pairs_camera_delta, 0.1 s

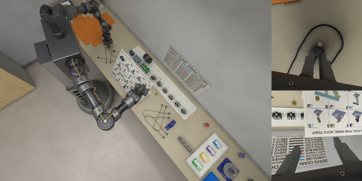R 73 -30 1181, 29 -26 92, -85 -51 12, 72. L -336 -544 1745, -6 31 95, 95 -26 15, 12. Base. Camera 2284, 6 -32 -94

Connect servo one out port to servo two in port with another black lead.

R: position x=+0 y=+0 z=+0 | L: position x=+0 y=+0 z=-1 rotation rx=+0.0 ry=+0.0 rz=-0.1 grip=+18 | base forward=+0 left=+0 turn_left=+0.0
